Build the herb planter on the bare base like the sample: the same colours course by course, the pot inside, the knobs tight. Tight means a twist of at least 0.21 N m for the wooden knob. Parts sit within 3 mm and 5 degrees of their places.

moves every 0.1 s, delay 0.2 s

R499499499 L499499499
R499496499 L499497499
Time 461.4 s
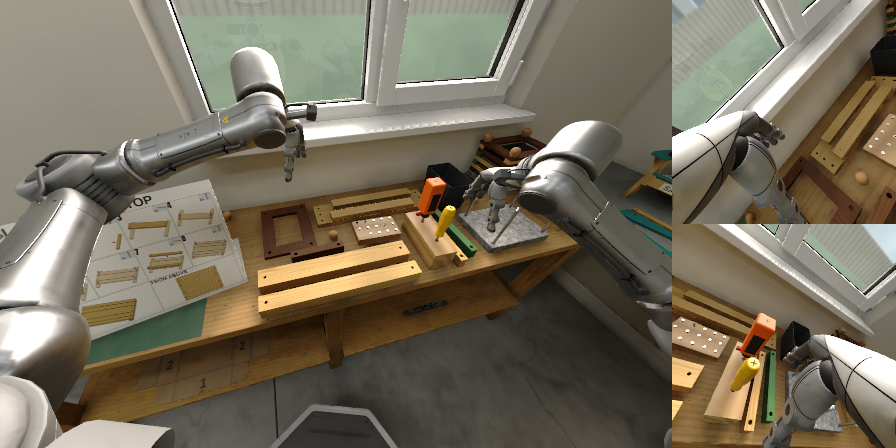C544 R591587360500600500507500600104t509490633i525612635m507613635r489613631e639583277 L475569385500600500493500400104t509510633i525388635m506387635r489387631e395550328 E504544

R499490499e499492501 L499491499e501493501
R500482499e499484501 L500482499e501484501
R500475499e499478501 L500475498e501477501
R499471498e499475503 L499471498e502475501
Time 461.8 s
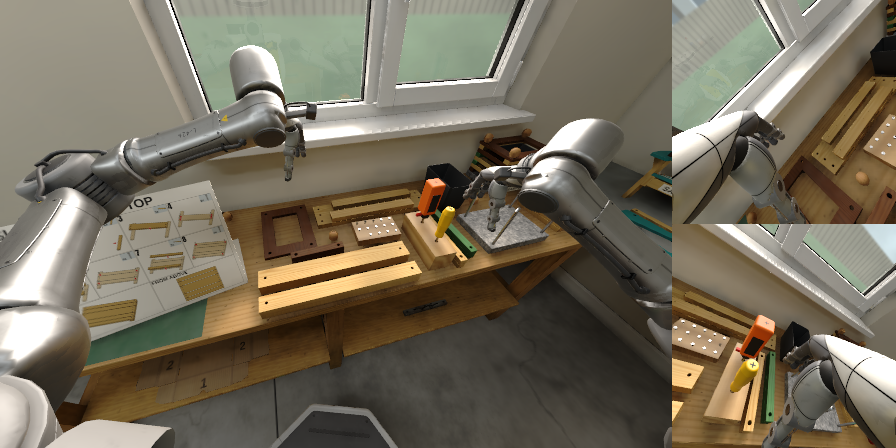C544 R591587360500600500507500600104t509490633i525612635m507613635r489613631e639583277 L475569385500600500493500400104t509510633i525388635m506387635r489387631e395550328 E504544

R499470499e499473503 L499470499e502474501
R499474499e499475502 L499474499e502476501
R500476499e499477501 L500476499e501477501
R500477499e499478501 L500477499e501478501
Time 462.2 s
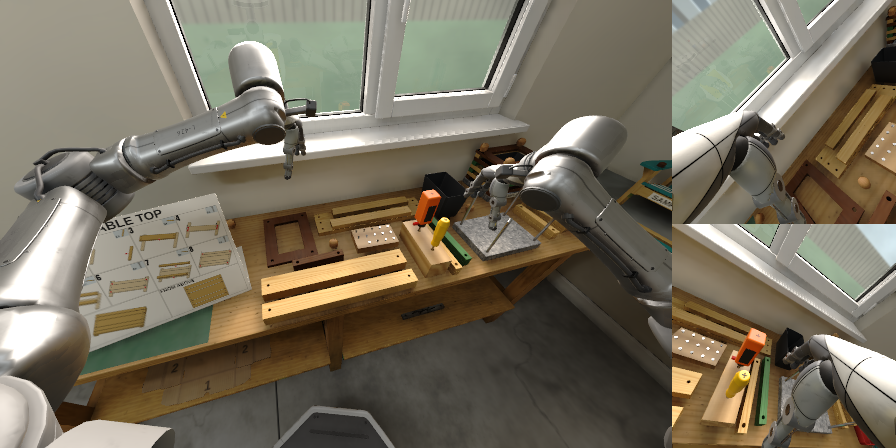C544 R591586360500600500507500600104t509490633i525612635m507613635r489613631e639584278 L475568385500600500493500400104t509510633i525388635m506387635r489387631e395551328 E504544

R499477499e499478501 L499477499e501479501
R499481499e499480500 L499482499e500481500
R499488499e499486499 L499488499e500487500
Re499495500
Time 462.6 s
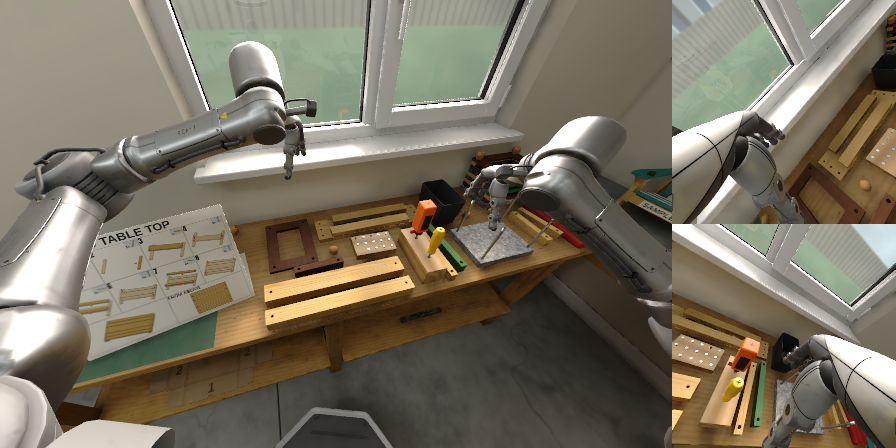C544 R591586360500600500507500600104t509490633i525612635m507613635r489613631e639584278 L475568385500600500493500400104t509510633i525388635m506387635r489387631e395551328 E504544

hold
hold
hold
hold
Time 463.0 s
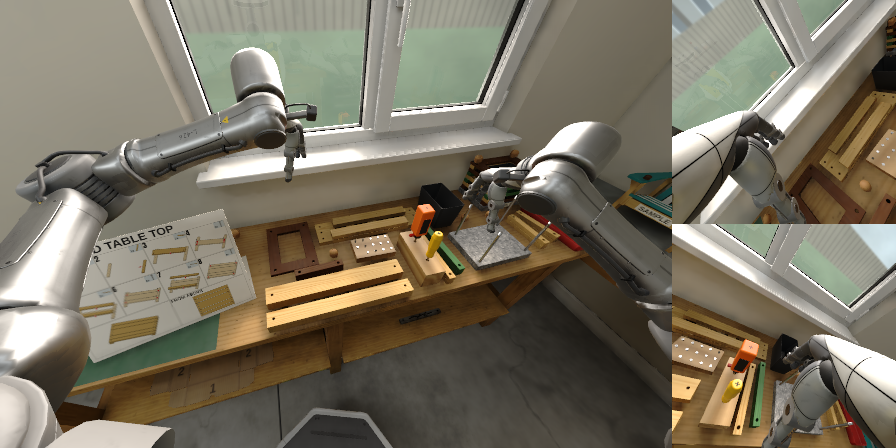C544 R591588360500600500507500600104t509490633i525612635m507613635r489613631e639583277 L475569385500600500493500400104t509510633i525388635m506387635r489387631e395551328 E504544

L499499498 B499502499
B497507496
B493514492
B489522488
B484530484
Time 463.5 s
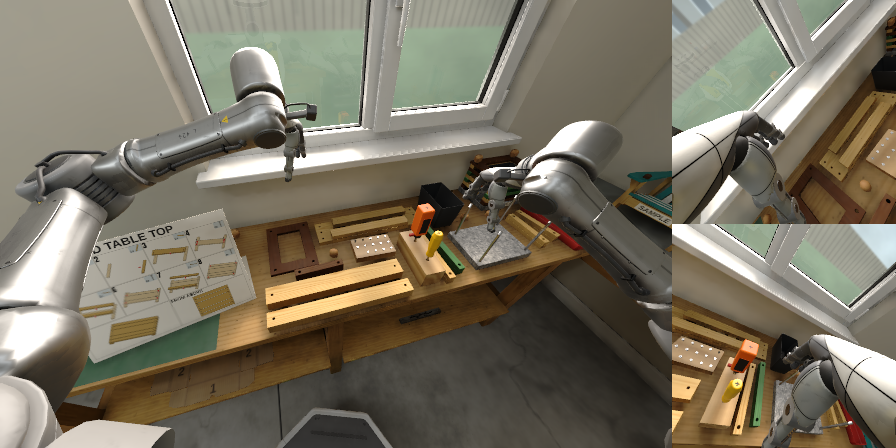C544 R591588360500600500507500600104t509490633i525612635m507613635r489613631e638583276 L475569385500600500493500400104t509510633i525388635m506387635r489387631e394550327 E504544

B481537479
B478543476
B476549472
B474555470
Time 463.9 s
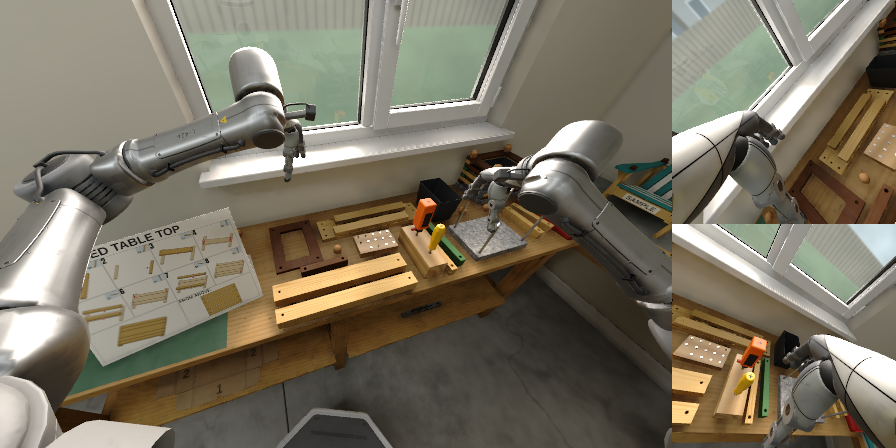C544 R591587360500600500507500600104t509490633i525612635m507613635r489613631e637583275 L475569384500600500493500400104t509510633i525388635m506387635r489387631e393550327 E504544

R498498499 B472559467
B470562466
B468565463
B467568462
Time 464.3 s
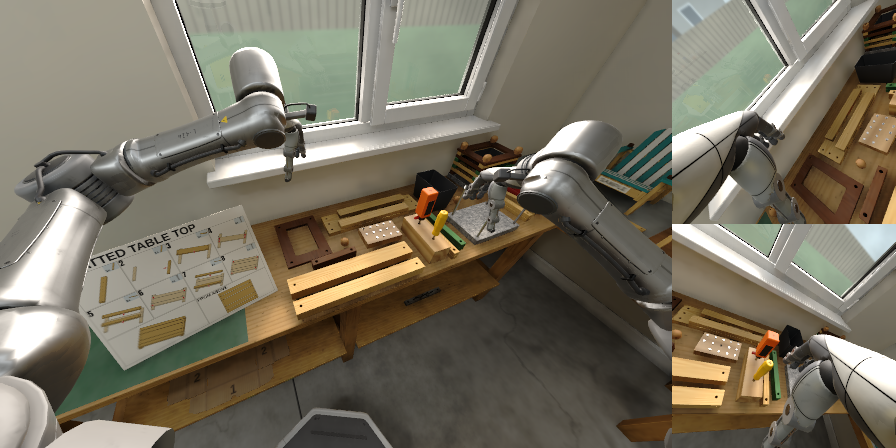C544 R591587360500600500507500600104t509490633i525612635m507613635r489613631e636583274 L475569385500600500493500400104t509510633i525388635m506387635r489387631e393550327 E504544

B467569462
B467568463
B468566463
B469565464
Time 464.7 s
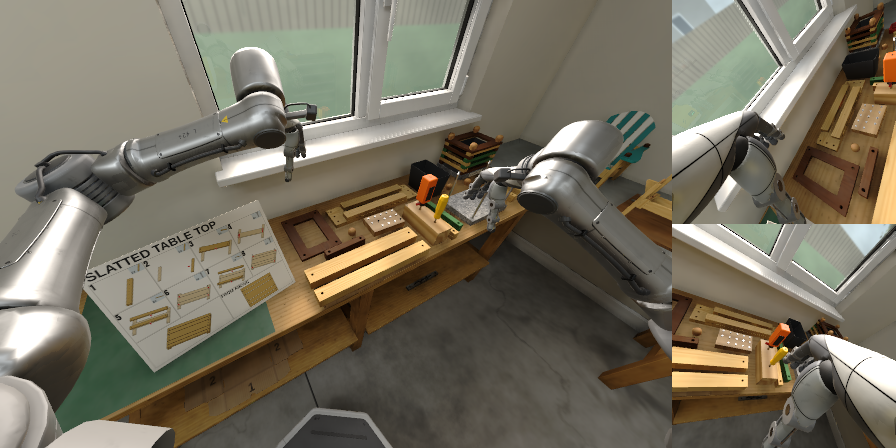C544 R591587360500600500507500600104t509490633i525612635m507613635r489613631e639583278 L475569385500600500493500400104t509510633i525388635m506387635r489387631e395550328 E504544

B471562466
B472558468
B474552470
B476547474
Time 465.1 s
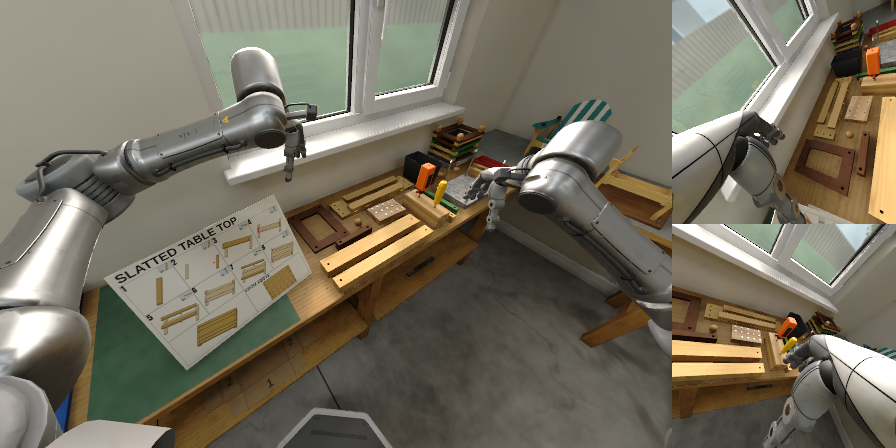C544 R591587360500600500507500600104t509490633i525612635m507613635r489613631e637583275 L475569385500600500493500400104t509510633i525388635m506387635r489387631e394551328 E504544

B479541477
B483535481
B487527484
B490520489
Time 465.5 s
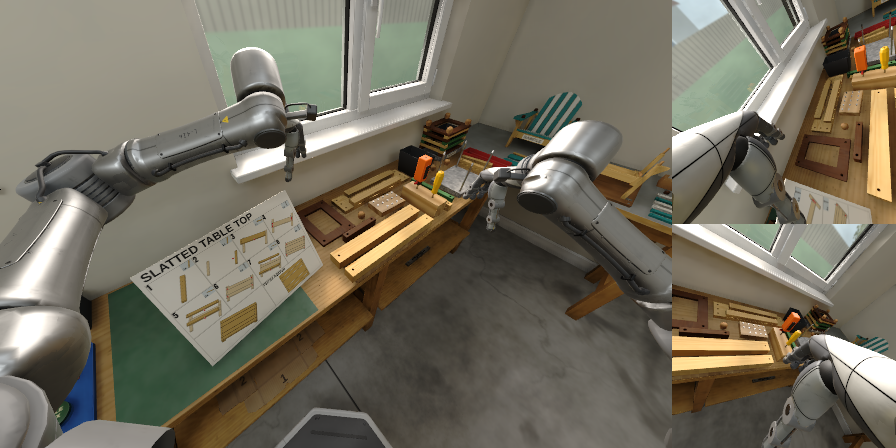C544 R591587360500600500507500600104t509490633i525612635m507613635r489613631e640583278 L475569385500600500493500400104t509510633i525388635m506387635r489387631e396551328 E504544

B494512493
hold
hold
hold
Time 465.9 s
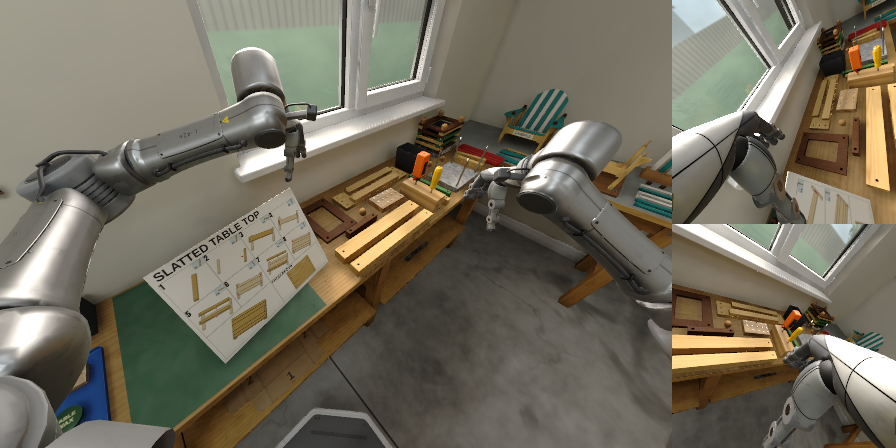C544 R591587360500600500507500600104t509490633i525612635m507613635r489613631e640583278 L475569385500600500493500400104t509510633i525388635m506387635r489387631e396551328 E504544

hold
hold
hold
hold
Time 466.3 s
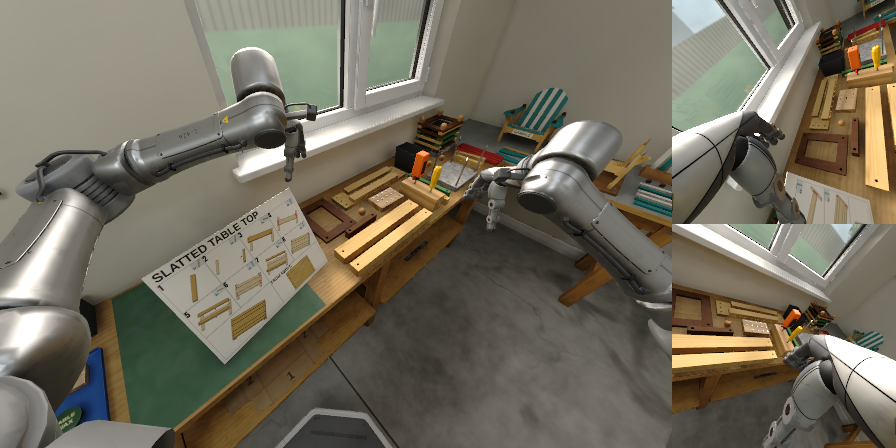C544 R591587360500600500507500600104t509490633i525612635m507613635r489613631e639583277 L475569385500600500493500400104t509510633i525388635m506387635r489387631e395550328 E504544

hold
hold
E512502
E539506
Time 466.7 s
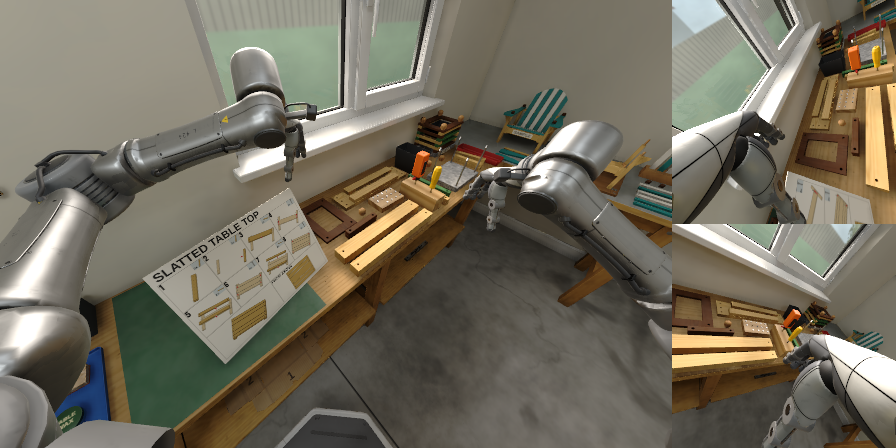C544 R591587360500600500507500600104t509490633i525612635m507613635r489613631e639583277 L475569385500600500493500400104t509510633i525388635m506387635r489387631e395550328 E504544

E572512
E597516
E602516
E584513
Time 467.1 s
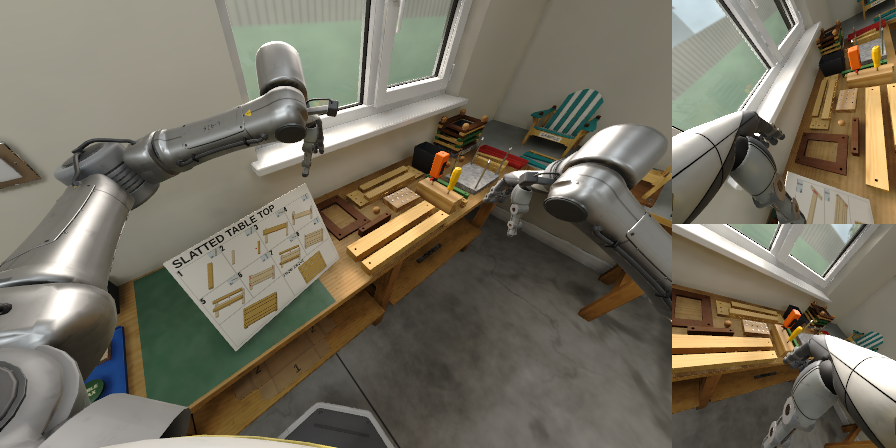C545 R605587349500600500519500598104t509490633i525612635m507613635r489613631e644583261 L493569387500600500481500402104t509510633i525388635m506387635r489387631e407550340 E511545

hold
hold
hold
hold
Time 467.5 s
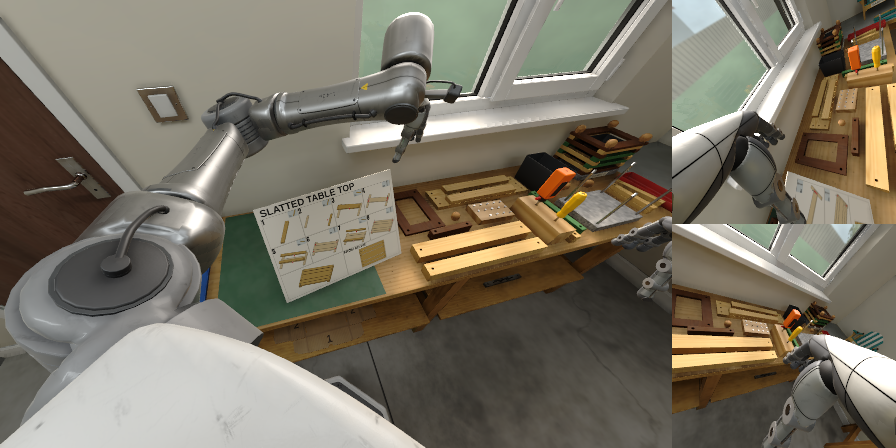C548 R641586303500600500554500584104t509490633i525612635m507613635r489613631e644582207 L551568380500600500446500416104t509510633i525388635m506387635r489387631e454549368 E533548

hold
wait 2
L490506504500497500500t500497501i500503501m500503500r500503500
L480514509499494500500t501494501i500506501m500506500r500506500
L469523515498491500500t501491500i500509500m500509500r500509500
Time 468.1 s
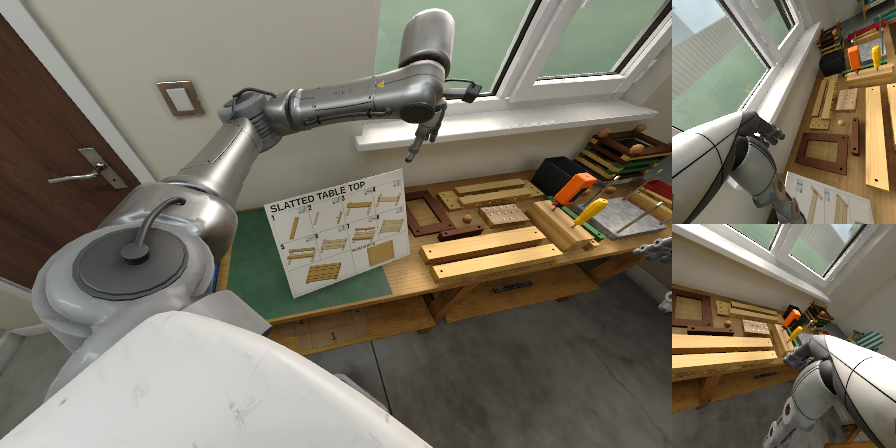C548 R642586301500600500555500583104t509490633i525612635m507613635r489613631e644582205 L554568379500600500445500417104t509510633i525388635m506387635r489387631e456549369 E534549

L462527520497489499500t502490500i500510500m500510500r500510500
L457529522497488500500t502491499i500509499m500511500r500511500
L456527523498487500500t502491500i500509500m500511500r500511500
L455523523498486500500t502490500i500510500m500511500r500510500
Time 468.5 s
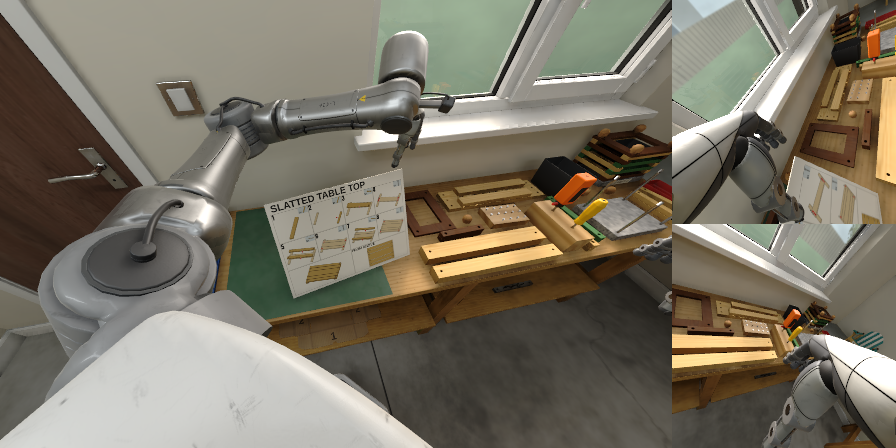C548 R642586301500600500555500583104t509490633i525612635m507613635r489613631e644582205 L543576385500600497454498411086t510500634i525398636m506397635r489397631e446554368 E534549

L454519524497486500500t502490500i500510500m500510500r500510500e465502491
L452514525497485501500t502489500i500511500m500510500r500510500
L452512525497485501500t502489500i500511500m500511500r500511500
L454518523497486501500t501491501i500511500m500511500r500511500
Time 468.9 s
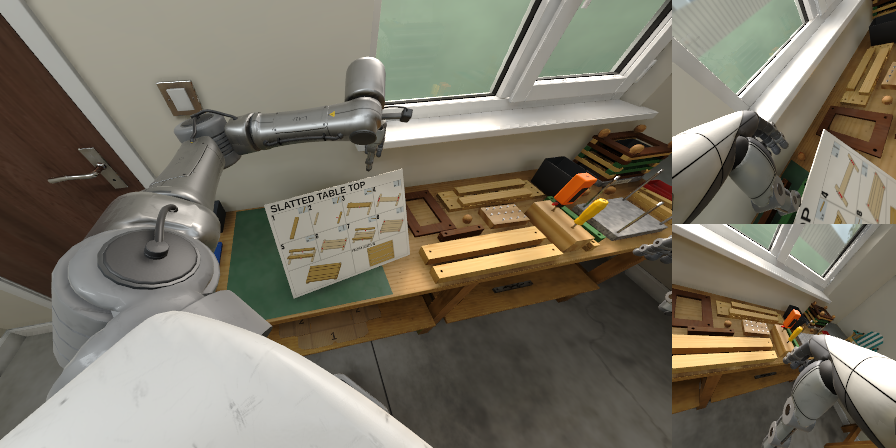C548 R642586301500600500555500583104t509490633i525612635m507613635r489613631e644582205 L523587396502600493474494404057t513486634i525413636m506413635r489412631e427557363 E534549

L459527522497488501500t501491501i500505500m500505500r500505500
L464537519498489501500t500498500i500505500m500505500r500505500
L469542516498490501500t501497500
L472545513499492501500t500494498i500505499
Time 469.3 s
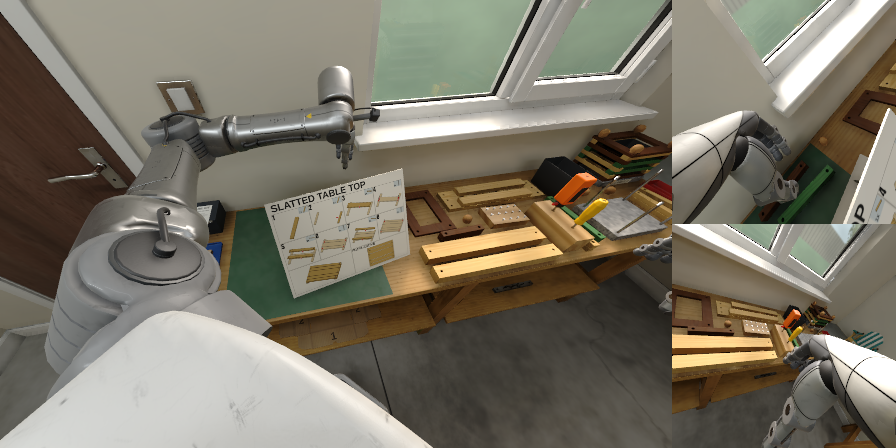C548 R643586301500600500555500583104t509490633i525612635m507613635r489613631e644582205 L507594404502599489491489401036t514476635i525424636m506424635r489423631e418557360 E534549

L474547513499492501500t500499500i500501500e490514492
L475548512499493501500t500500501e494517493
L476547512499493501500t500502501e495518493
L476546511499493501500
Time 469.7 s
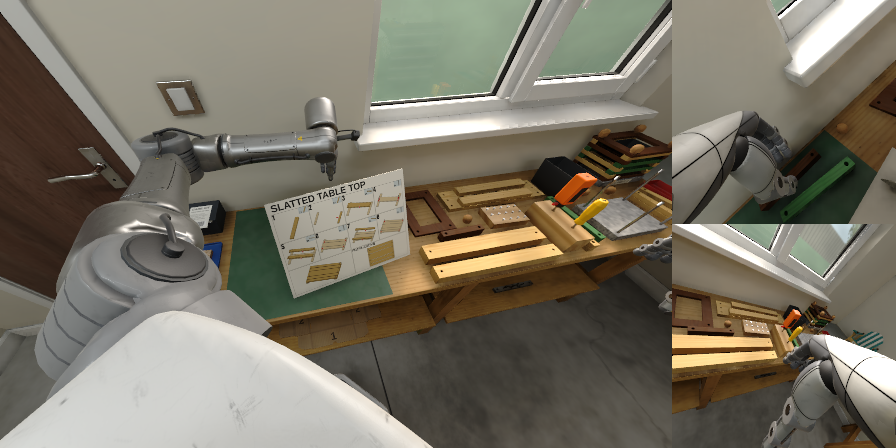C548 R643586301500600500556500583104t509490633i525612635m507613635r489613631e644582205 L494615411503599486505486401028t515472634i525427635m506427635r489426631e411565355 E534549

L478541511499493501500
L483532508499495501500
L489522504500496500500
L494511501
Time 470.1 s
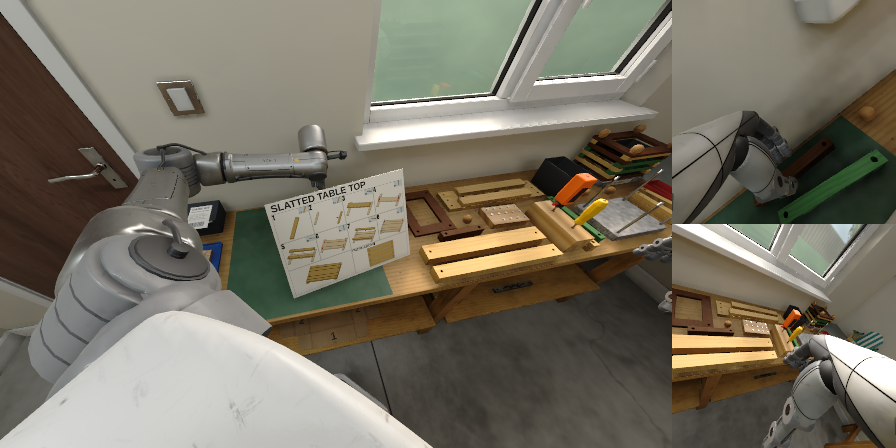C548 R643586301500600500555500583104t509490633i525612635m507613635r489613631e644582205 L486631416503599485514484402030t515473635i525427636m506427635r489426631e410570353 E534549

hold
hold
hold
hold
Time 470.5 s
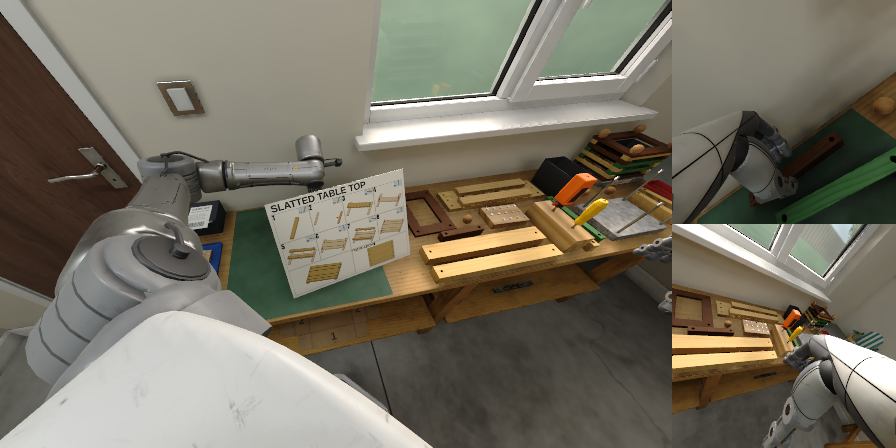C548 R643586301500600500555500583104t509490633i525612635m507613635r489613631e644582205 L483638417503599484517484403030t515473635i525427636m506427635r489426631e410573352 E534549

hold
L500497499
hold
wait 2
L496509504
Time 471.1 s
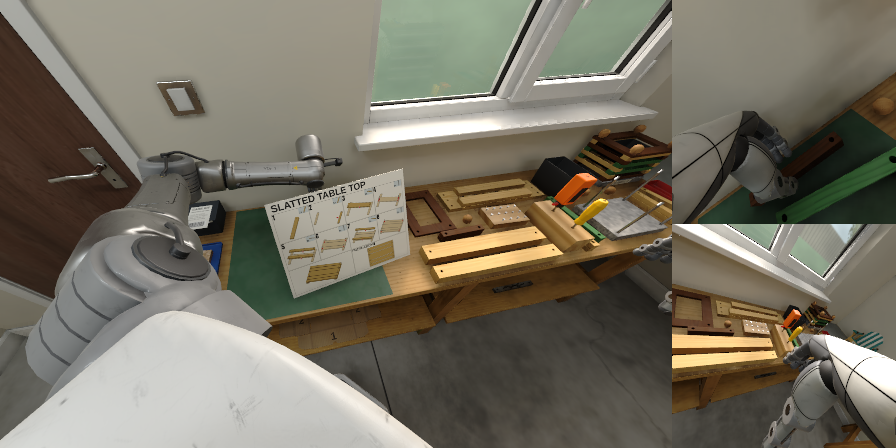C548 R643586301500600500555500583104t509490633i525612635m507613635r489613631e644582205 L483637417503599485517484403030t515473635i525427636m506427635r489426631e410573352 E534549

L492519509
L492528508
L495531505
L498528502
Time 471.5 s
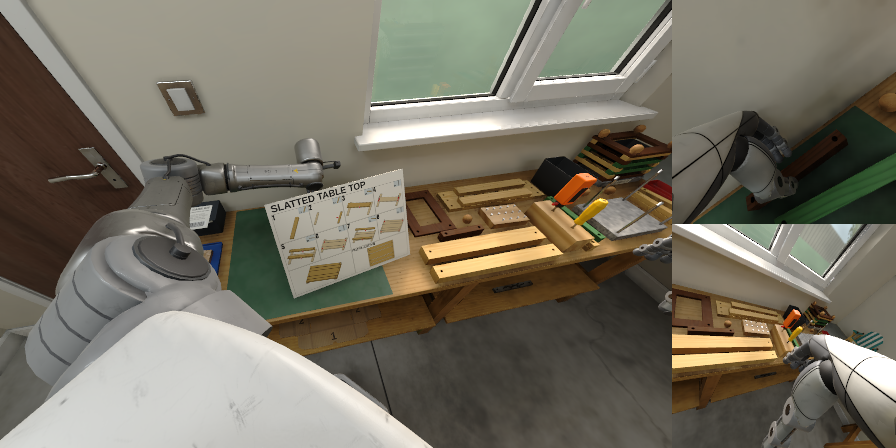C548 R643586301500600500555500583104t509490633i525612635m507613635r489613631e644582205 L481642420503599484517484403030t515473635i525427636m506427635r489426631e410575352 E534549

L499522500
L500511499m500499500
L500504499
hold
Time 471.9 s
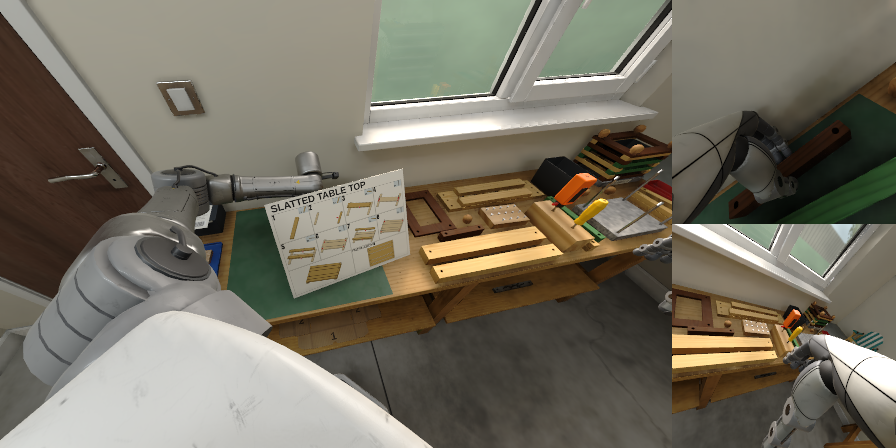C548 R643586301500600500555500583104t509490633i525612635m507613635r489613631e644582205 L480653421503599484517484403029t515473635i525427636m506427635r489426631e412581350 E534549

Lt501497500i500502500m500502500r500502500
L499499499t501494500i500506500m500505500r500505500
Lt501494500r500505500
Lt501495500i500506500m500505500r500505500
L500499499t501494498i500504498m500501499r500506500
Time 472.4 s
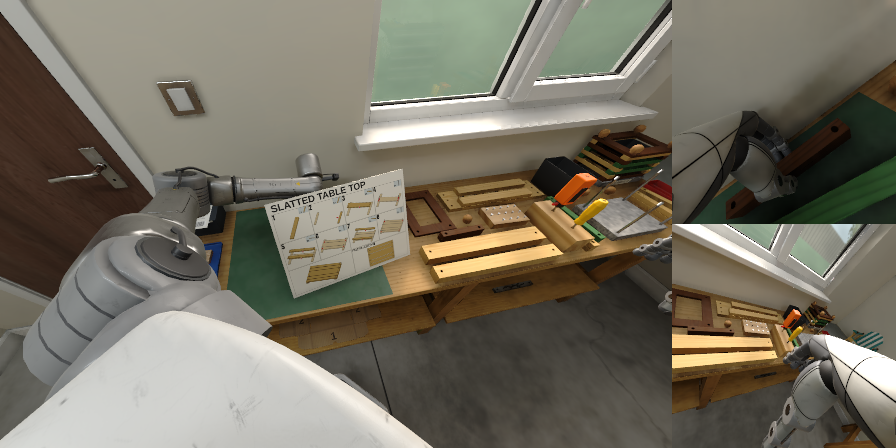C548 R643586301500600500555500583104t509490633i525612635m507613635r489613631e644582205 L480654421503599485517484403023t515469635i525430636m506430635r489429631e412582350 E534549

Lt502481494i499510496m500504498
Lt503470489i498515494m500507497r500504499
Lt503468487i498517494m500508497r500505498
Lt503469487i497518494r500506498
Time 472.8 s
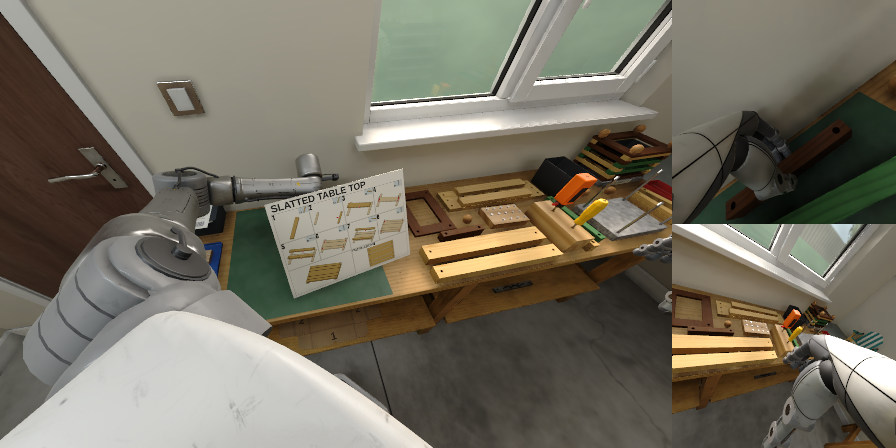C548 R643586301500600500555500583104t509490633i525612635m507613635r489613631e644582205 L480654421503599485517484403020t515468634i525432635m506431635r489433632e412582350 E534549

Lt503469488
Lt503469488
R500499499500499500500t500501500i500499500m500498500r500498500 L500498499t503470487i498519493
R501498500500495500500t501505501i500495501m500495500r500495500 L500489499t503470488e501492504
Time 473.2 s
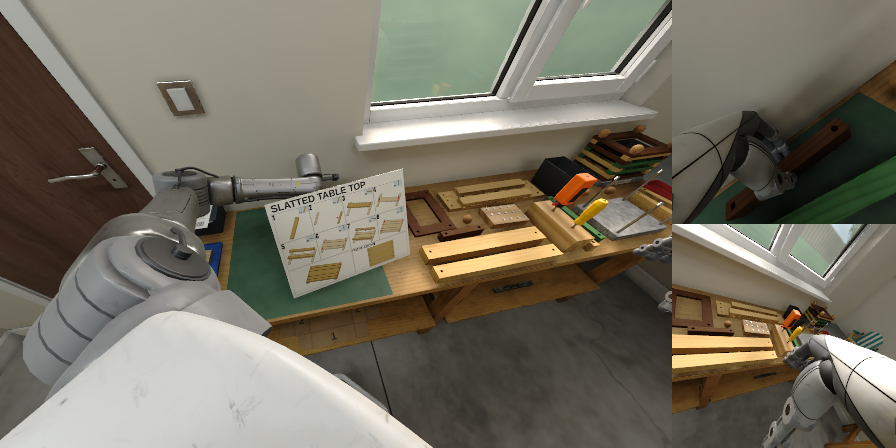C548 R643586301500600500555500583104t509490633i525612635m507613635r489613631e644582205 L480654421503599485517484403019t516466634i524431635m507432635r489433632e412582350 E534549

R502496502500489500500t501508500i500492500m500492500r500492500 L499477499t503471489i499518494
R504493504500482500500t502510500i500490500m500490500r500490500 L498462499t502472489
R505492506500477500500t502510500i500490500m500489500r500490500 L497454497t502472489i498517494
R505491507501474500500t502510500i500491500m500489500r500490500 L500448494t502473489
